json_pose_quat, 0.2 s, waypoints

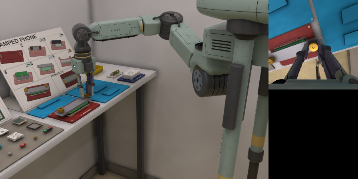R 739 93 875, 0 1 -100, -18 -98 -1, 24. Base. Camera -131 837 1332, 59 -72 -37, -78 -63 -2
{"arm": {"position": [0.739, 0.093, 0.875], "rotation": [0.003, -0.996, 0.088, 0.001], "gripper": 0.024}, "base": [0.000, 0.000, 0.000]}

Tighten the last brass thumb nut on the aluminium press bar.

{"arm": {"position": [0.738, 0.093, 0.876], "rotation": [-0.002, -0.836, 0.548, 0.003], "gripper": 0.020}}
